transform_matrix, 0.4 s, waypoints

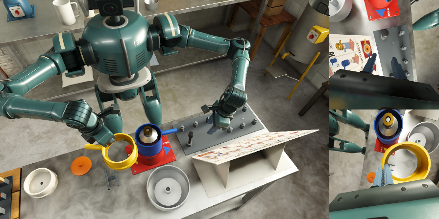R 433 -144 268, -12 23 -97, 90 44 0, 4. L 453 264 158, -12 -22 -97, -91 42 1, 42. Base. Camera 844 -93 926, -57 21 -80, 35 94 1
right matrix: -0.428 0.897 -0.115 0.433 0.866 0.443 0.232 -0.144 0.259 0.000 -0.966 0.268; gripper: 0.004
left matrix: -0.400 -0.909 -0.117 0.453 -0.882 0.416 -0.220 0.264 0.249 0.015 -0.968 0.158; gripper: 0.042
base: 0.000 0.000 0.000

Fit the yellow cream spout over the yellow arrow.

right matrix: -0.699 0.690 -0.187 0.387 0.668 0.724 0.174 -0.065 0.255 -0.003 -0.967 0.284; gripper: 0.000
left matrix: -0.400 -0.909 -0.116 0.453 -0.882 0.416 -0.221 0.265 0.249 0.014 -0.968 0.157
